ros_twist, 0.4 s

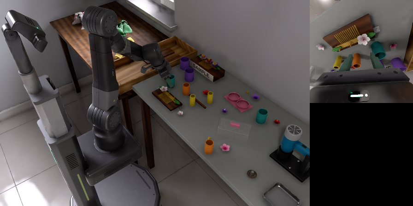R 468 56 87, 35 -12 -93, 33 94 0, 54. Base. Camera -240 -916 1068, 39 62 -69, 82 -57 -5

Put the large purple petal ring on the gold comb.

twist: {linear: {x: 0.173, y: -0.156, z: 0.029}, angular: {x: -0.01, y: 0.00, z: -0.10}}
gripper: {position: 0.054}
cmd_vel: {linear: {x: 0.000, y: 0.000}, angular: {z: 0.000}}
